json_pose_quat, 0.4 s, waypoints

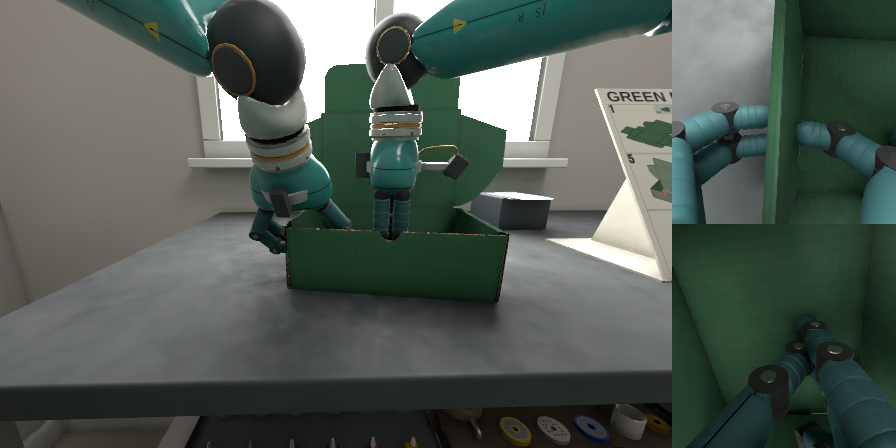R 538 -32 31, 10 -1 -99, -99 11 -10, 0, tips 0 23 143, 12 19 157, -12 15 155. L 538 83 34, 55 -3 -83, -5 -100 0, 14, tips 0 16 128, 12 -15 129, -12 -15 129. Base. Camera 188 9 152, 97 9 -23, 9 -100 0
{"right": {"position": [0.538, -0.032, 0.031], "rotation": [0.033, -0.665, 0.745, -0.038], "gripper": 0.000, "thumb": [0.000, 0.023, 0.143], "index": [0.012, 0.019, 0.157], "middle": [-0.012, 0.015, 0.155]}, "left": {"position": [0.538, 0.083, 0.034], "rotation": [0.007, 0.958, -0.023, 0.287], "gripper": 0.014, "thumb": [0.000, 0.016, 0.128], "index": [0.012, -0.015, 0.129], "middle": [-0.012, -0.015, 0.129]}, "base": [0.000, 0.000, 0.000]}

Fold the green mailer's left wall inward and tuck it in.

{"right": {"position": [0.537, -0.034, 0.018], "rotation": [0.034, -0.664, 0.746, -0.040], "thumb": [0.000, 0.033, 0.135], "index": [0.012, 0.007, 0.153], "middle": [-0.012, 0.012, 0.155]}, "left": {"position": [0.540, 0.083, 0.031], "rotation": [0.006, 0.958, -0.022, 0.286], "gripper": 0.000, "thumb": [0.000, 0.001, 0.121], "index": [0.012, -0.003, 0.124], "middle": [-0.012, -0.005, 0.125]}}
